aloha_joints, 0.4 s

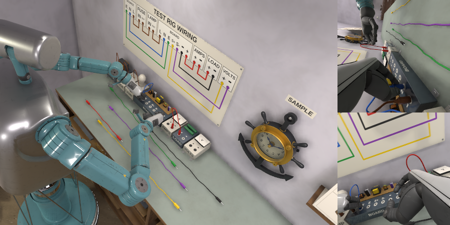R joints 44 51 -60 113 5 -36 128, 555 -135 127, 37 78 -50, 91 -42 0, 13, tips 18 27 106, 18 67 107, 6 44 74. L joints 65 22 -68 73 72 -37 -61, 626 27 70, 57 -7 -82, 0 100 -9, 0, tips 10 -37 123, 17 -55 126, 6 -45 63. Torso joints 297. Base. Camera -82 -793 1136, 52 44 -73, 74 -65 13
[1.140, 0.383, -1.192, 1.278, 1.261, -0.644, -1.073, 0.00, 0.010, -0.037, 0.123, 0.017, -0.055, 0.126, 0.006, -0.045, 0.063, 0.773, 0.893, -1.055, 1.970, 0.086, -0.629, 2.241, 0.14, 0.018, 0.027, 0.106, 0.018, 0.067, 0.107, 0.006, 0.044, 0.074, 0.297, 0.000, 0.000, 0.000]

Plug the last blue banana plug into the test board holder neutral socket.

[1.137, 0.375, -1.197, 1.252, 1.271, -0.650, -1.089, 0.00, 0.018, -0.057, 0.115, 0.020, -0.033, 0.116, 0.006, -0.045, 0.063, 0.778, 0.891, -1.057, 1.967, 0.092, -0.630, 2.239, 0.14, 0.018, 0.027, 0.106, 0.018, 0.067, 0.107, 0.006, 0.044, 0.074, 0.296, 0.000, 0.000, 0.000]
